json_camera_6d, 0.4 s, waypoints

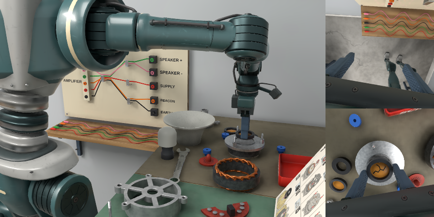R 259 70 1075, 2 95 32, -29 31 -90, 57. L -444 -214 1418, 2 95 31, 86 15 -49, 110. Base. Camera 481, -2 -95 -31
{"right": {"position": [0.259, 0.070, 1.075], "rotation": [0.955, 0.073, -0.287, -0.295, 0.307, -0.905], "gripper": 0.057}, "left": {"position": [-0.444, -0.214, 1.418], "rotation": [0.512, -0.274, 0.814, 0.859, 0.146, -0.491], "gripper": 0.110}, "base": [0.000, 0.000, 0.000]}

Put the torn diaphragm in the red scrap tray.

{"right": {"position": [0.292, 0.052, 1.021], "rotation": [0.971, 0.052, -0.234, -0.239, 0.304, -0.922], "gripper": 0.051}, "left": {"position": [-0.445, -0.214, 1.418], "rotation": [0.512, -0.275, 0.814, 0.859, 0.146, -0.491], "gripper": 0.110}, "base": [0.000, 0.000, 0.000]}
